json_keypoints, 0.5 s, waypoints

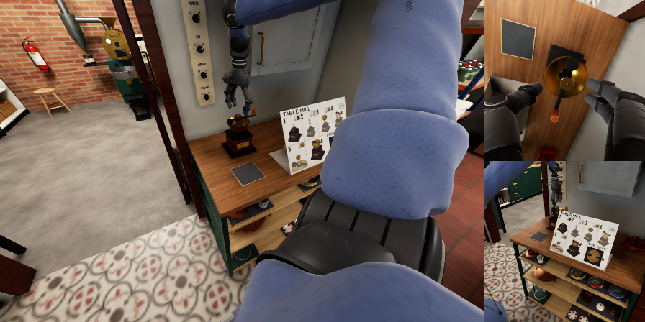R 670 -620 254, 6 -3 -100, 99 -11 6, 79, tips 0 -51 176, 15 50 178, -15 50 178. Base. Head -46 40. Camera 116 -69 577, 53 -55 -65, -72 -70 0
{"arm": {"points": [663.1, -616.8, 374.2, 620.8, -614.4, 251.5, 719.2, -625.4, 257.4], "thumb": [0.0, -51.5, 176.4], "index": [15.2, 50.1, 178.0], "middle": [-15.2, 50.3, 177.9]}, "base": [0.0, 0.0, 0.000], "head": [-0.802, 0.697]}

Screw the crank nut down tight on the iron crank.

{"arm": {"points": [580.0, -563.5, 403.4, 581.5, -590.5, 276.3, 672.2, -595.9, 317.7], "thumb": [0.0, -51.3, 176.6], "index": [15.2, 50.1, 177.9], "middle": [-15.2, 50.0, 177.9]}, "base": [0.1, 0.0, 0.001]}
